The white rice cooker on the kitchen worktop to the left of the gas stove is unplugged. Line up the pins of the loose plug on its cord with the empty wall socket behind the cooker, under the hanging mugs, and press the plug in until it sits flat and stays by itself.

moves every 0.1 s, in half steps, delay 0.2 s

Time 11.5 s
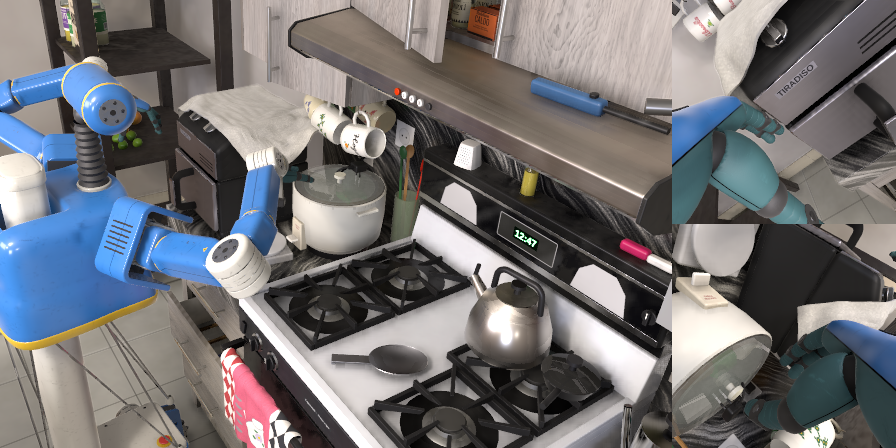C530 R486688634576531556436531570053t529521625i521593626m504586625e459677511 L363695704500600500421500438096t515512623i521394624m504394625e265672677

R532506561512504496500
R540508574515504495500
R546508583515504495500
R550512585514504497500
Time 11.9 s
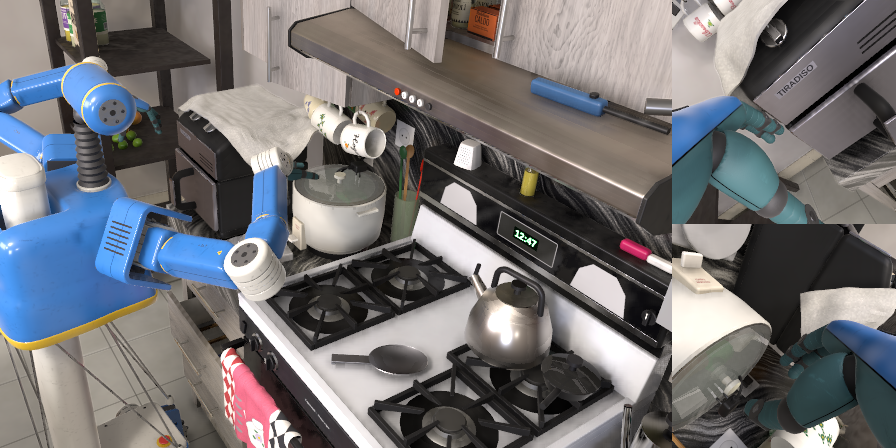C530 R491689643578526557438528573053t529521625i521593626m504586625e471687522 L363695704500600500421500438096t515512623i521394624m504394625e265672677

R553514583512504496500e542548578
R558518579
R560518573507502497500
R558518564503500499500
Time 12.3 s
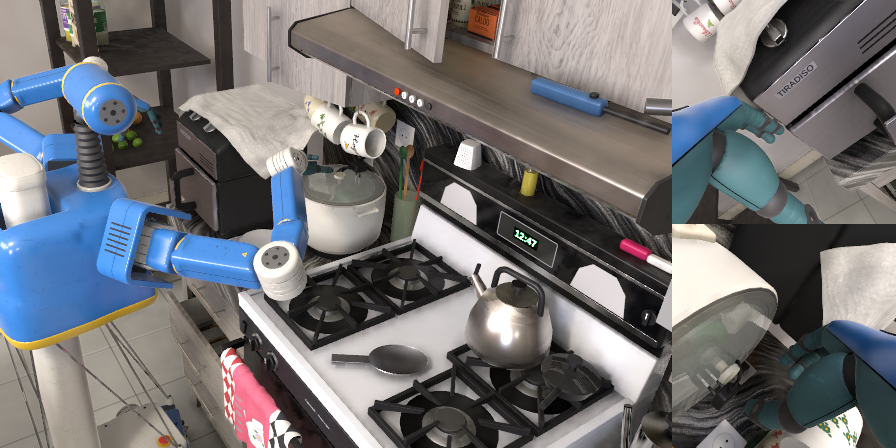C530 R500691658580521557440523577053t529521625i521593626m504587625e479695534 L363695704500600500421500438096t515512623i521394624m504394625e265672677

R555518555
R546514542
R534510529
R517504514
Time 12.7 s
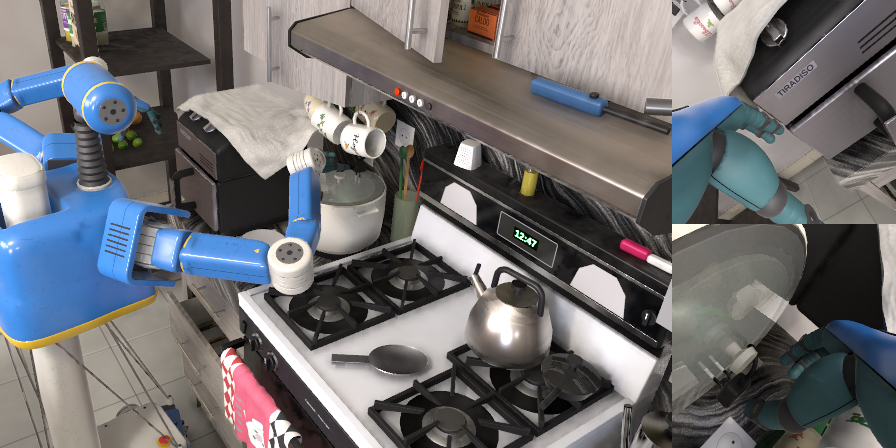C530 R512695671580519557440521577053t529521625i521593626m504587625e483701548 L363695705500600500421500438096t515512623i521394624m504394625e265672676

hold
hold
hold
hold
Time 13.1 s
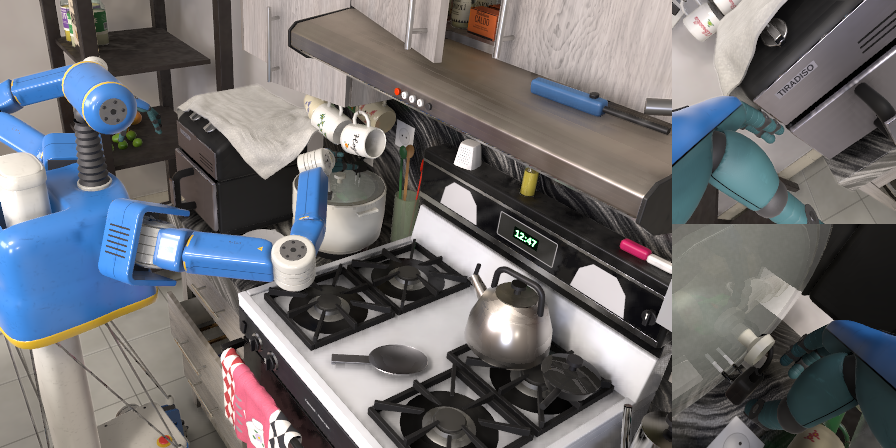C530 R517697675580519557440521577053t529521625i521593626m504587625e484703552 L363695705500600500421500438096t515512623i521394624m504394625e265672676

R503500502498500499500
R507502504
R512504508e502494508
R517506511
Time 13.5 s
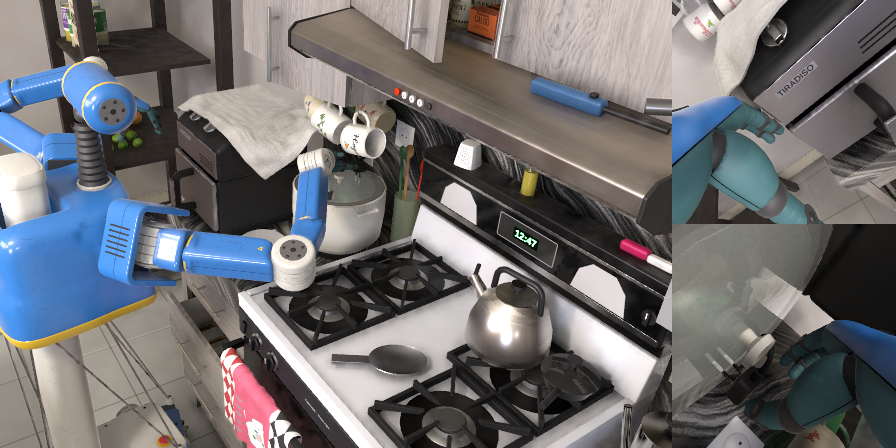C530 R517697676580519557440522577053t529521625i521593626m504587625e484703552 L363695704500600500421500438096t515512623i521394624m504394625e265672676

R522508514
R523510515
R523510515
R520508513
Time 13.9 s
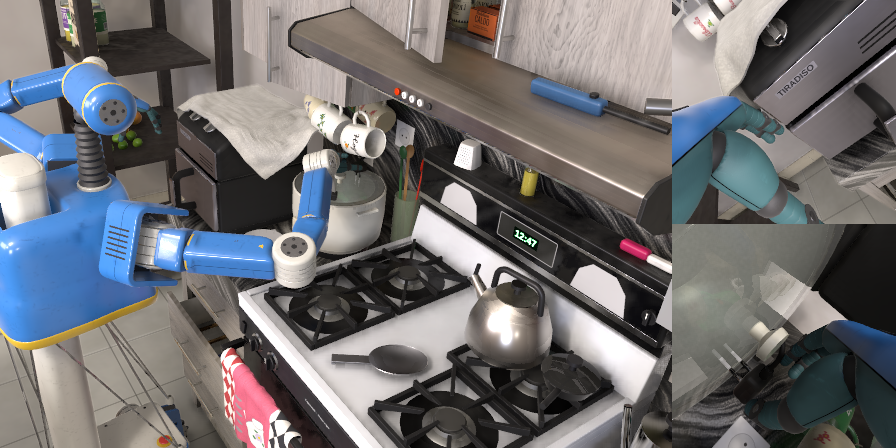C530 R521699679580519557440522577053t529521625i521593626m504587625e484703556 L363695704500600500421500438096t515512623i521394624m504394625e265672677

R516504508
R511502505
R505500503
hold
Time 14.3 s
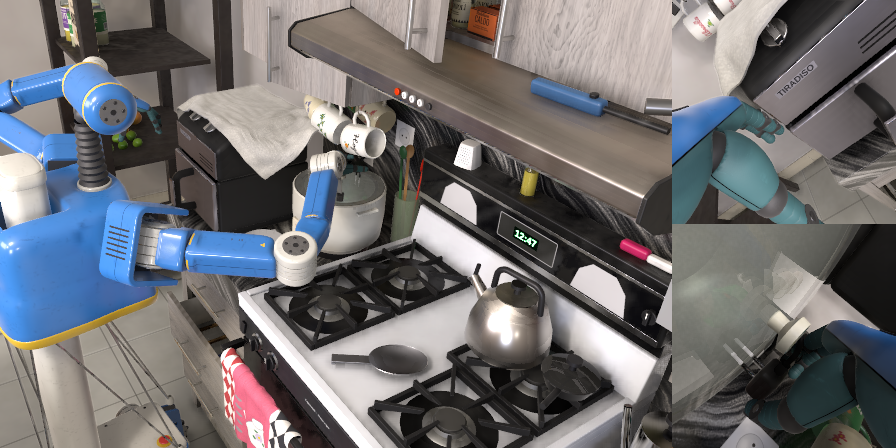C530 R525701681580519557440522577053t529521625i521593626m504587625e484704558 L363695705500600500421500438096t515512623i521394624m504394625e265672677

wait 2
Rt500498500i500496500m500496500
Rt499508500i501493501
Rt499510499m500497500
Rt499510499i501493500
